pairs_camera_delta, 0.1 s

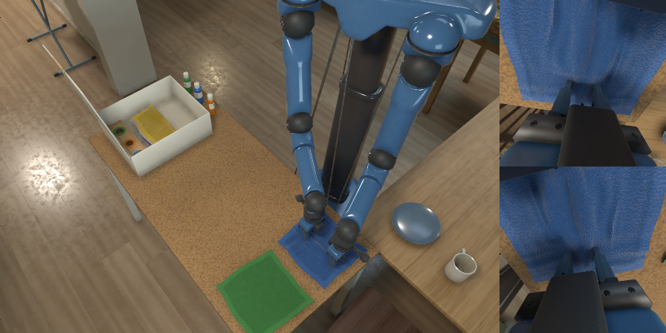R 231 256 1535, 2 60 80, -77 53 -37, 41. L 324 343 1468, 2 60 80, 77 -53 37, 40. Base. Camera 1408, -2 -59 -81

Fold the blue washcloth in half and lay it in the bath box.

R: position x=+0 y=+1 z=+2 grip=-3 | L: position x=+0 y=+1 z=+2 rotation rx=+0.1 ry=+0.0 rz=+0.0 grip=-3 | base forward=+0 left=+0 turn_left=+0.0
